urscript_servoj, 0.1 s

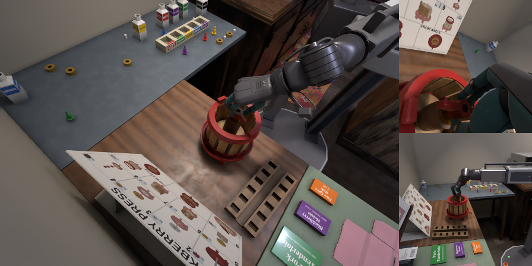R joints 36 88 130 -32 -63 38, 563 -473 204, -18 -9 -98, 36 -93 3, 28, tips 15 24 122, 24 68 123, 6 66 123, -8 28 65, -17 31 56. Torso joints 717. Base. Camera 951 -508 641, -53 -9 -85, -33 94 10
servoj([0.6217, 1.5425, 0.130, -0.5624, -1.1014, 0.6649])
rq_move(177)
set_thumb([0.015, 0.024, 0.122])
set_index([0.024, 0.068, 0.123])
set_middle([0.006, 0.066, 0.123])
set_ring([-0.008, 0.028, 0.065])
set_little([-0.017, 0.031, 0.056])
set_torso([0.717])
set_base([0.000, 0.000, 0.0000])

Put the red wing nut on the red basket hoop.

servoj([0.6146, 1.5234, 0.105, -0.6206, -0.9734, 0.7623])
rq_move(119)
set_thumb([0.015, 0.014, 0.122])
set_index([0.024, 0.080, 0.123])
set_middle([0.006, 0.083, 0.122])
set_ring([-0.008, 0.029, 0.071])
set_little([-0.018, 0.031, 0.063])
set_base([0.000, 0.000, 0.0001])
